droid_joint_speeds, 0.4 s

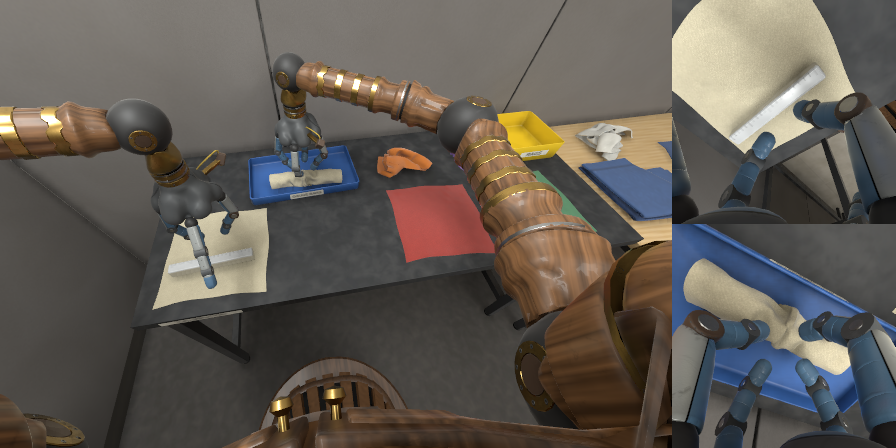R joints 19 83 -85 79 83 -93 -15, 767 -15 81, 0 0 -100, 28 96 0, 48, tips 0 -35 178, 35 0 178, 0 33 178, -34 0 178. L joints 59 105 -95 132 -82 76 -11, 508 225 131, -1 0 -100, 14 -99 0, 36, tips 0 28 179, 146 0 157, 0 -28 179, -146 0 157. Torso joints 268. Base. Head -10 54. Camera 110 -11 653, 58 -10 -81, -17 -99 0

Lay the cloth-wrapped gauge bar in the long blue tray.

[-0.01, -0.01, -0.01, -0.01, -0.01, 0.01, -0.42, 0.73, 0.000, -0.015, 0.007, 0.024, 0.000, 0.010, 0.000, 0.027, 0.010, -0.025, 0.000, 0.010, 0.00, 0.00, 0.00, 0.00, 0.00, 0.00, 0.00, 0.81, 0.000, 0.000, 0.000, 0.000, 0.000, 0.000, 0.000, 0.000, 0.000, 0.000, 0.000, 0.000, 0.000, 0.000, 0.000, 0.000, 0.00, 0.00]
